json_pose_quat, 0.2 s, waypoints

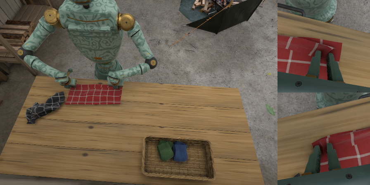R 366 -194 796, -24 0 -97, -1 100 0, 15. L 353 163 799, -19 -1 -98, 0 100 -1, 15. Base. Camera 988 364 1900, -48 -2 -88, -6 100 1
{"right": {"position": [0.366, -0.194, 0.796], "rotation": [0.120, 0.005, -0.993, 0.001], "gripper": 0.015}, "left": {"position": [0.353, 0.163, 0.799], "rotation": [0.097, 0.001, -0.995, 0.003], "gripper": 0.015}, "base": [0.000, 0.000, 0.000]}

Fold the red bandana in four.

{"right": {"position": [0.367, -0.192, 0.796], "rotation": [0.121, 0.009, -0.993, 0.001], "gripper": 0.010}, "left": {"position": [0.353, 0.162, 0.798], "rotation": [0.098, 0.001, -0.995, 0.004], "gripper": 0.010}}
